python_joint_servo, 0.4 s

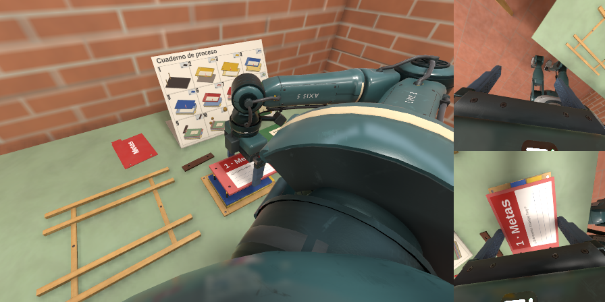R joints 87 102 -92 138 -93 87 -31, 255 -378 77, -1 -1 -100, -92 39 1, 109. L joints -9 121 42 119 -48 99 -133, 304 284 321, 0 0 -100, 0 -100 0, 110. Torso joints 350. Base. Head -54 43. Camera 78 -67 463, 43 -59 -68, -81 -59 0
right.servo_j([1.520, 1.786, -1.611, 2.410, -1.628, 1.517, -0.540])
right.gripper.move(0.109)
left.servo_j([-0.153, 2.110, 0.731, 2.080, -0.833, 1.719, -2.330])
left.gripper.move(0.110)
torso.move(0.350)
base.move(0.000, 0.000, 0.000)
head.move(-0.936, 0.750)

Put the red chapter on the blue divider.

right.servo_j([1.543, 1.827, -1.640, 2.374, -1.635, 1.521, -0.615])
right.gripper.move(0.104)
left.servo_j([-0.153, 2.109, 0.730, 2.082, -0.835, 1.718, -2.329])
torso.move(0.351)
